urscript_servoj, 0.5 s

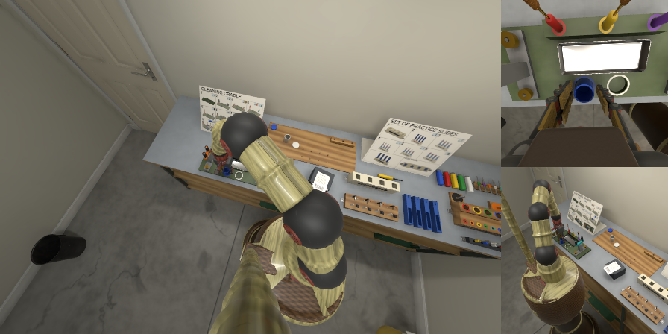R joints -55 34 40 81 2 25 52, 352 474 50, -1 1 -100, 4 -100 -1, 51. Torso joints 410. Base. Camera 32 218 1016, 37 12 -92, 31 -95 0
servoj([-0.9680, 0.5915, 0.7044, 1.4060, 0.0300, 0.4306, 0.9014])
rq_move(156)
set_torso([0.410])
set_base([0.000, 0.000, 0.0000])

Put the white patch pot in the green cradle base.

servoj([-0.9027, 0.4134, 0.6609, 1.5072, 0.0261, 0.5483, 0.8407])
rq_move(142)
set_base([0.000, 0.000, -0.0001])
